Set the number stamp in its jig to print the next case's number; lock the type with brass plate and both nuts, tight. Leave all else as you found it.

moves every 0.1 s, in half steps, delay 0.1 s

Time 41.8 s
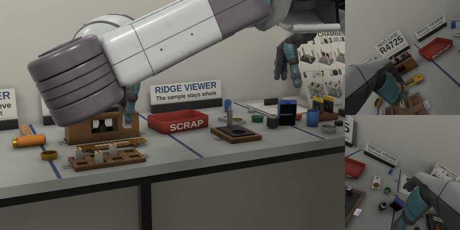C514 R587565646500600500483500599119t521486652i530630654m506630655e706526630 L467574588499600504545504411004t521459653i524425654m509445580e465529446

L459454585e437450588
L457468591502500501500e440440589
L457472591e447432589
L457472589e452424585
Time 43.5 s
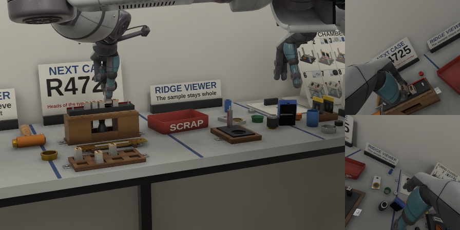C514 R587565646500600500483500599119t521486652i530630654m506630655e706526630 L450569628498600505546505411004t521459653i524425654m509444578e442494489

L500508500499498497500
L497506501
L497506503
L497508501
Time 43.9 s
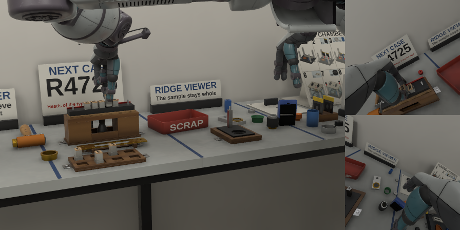C514 R587565646500600500483500599119t521486652i530630654m506630655e706526630 L450571628499600504547504412004t521459653i524425654m509444578e442493491

L500510500
L501514498
L500514500
L500510500
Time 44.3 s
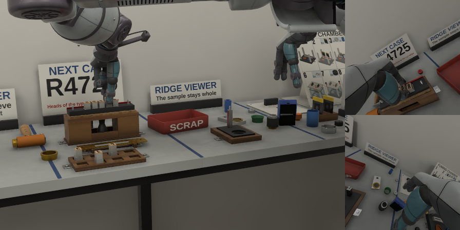C514 R587565646500600500483500599119t521486652i530630654m506630655e706526630 L450573628499600504547504412004t521459653i524425654m509444578e442493491

hold
hold
hold
Rm500499500
Ri497500500m500482500
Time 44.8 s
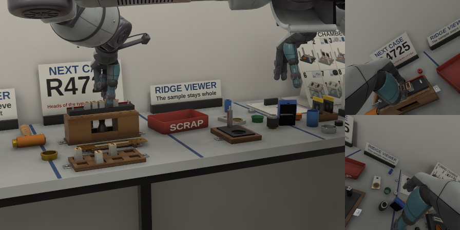C514 R587565646500600500483500599119t521486652i530630654m506630655e706526630 L450574628499600504547504412004t521459653i524425654m509444578e441493491

Ri494500500m500450485
Ri493500499m502433457
Ri494500499m503445442
Rm503473454 Lt503484495i502515495
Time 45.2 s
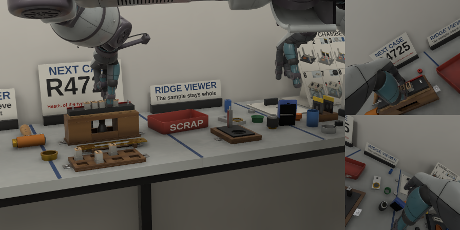C514 R587565646500600500483500599089t521486652i523629653m507562616e706526630 L450574628499600504547504412004t521459653i524425654m509444578e442493491

Rm501493478
Rm500499493
hold
hold
Rt500501500i500492502 Lt502488496i502512496
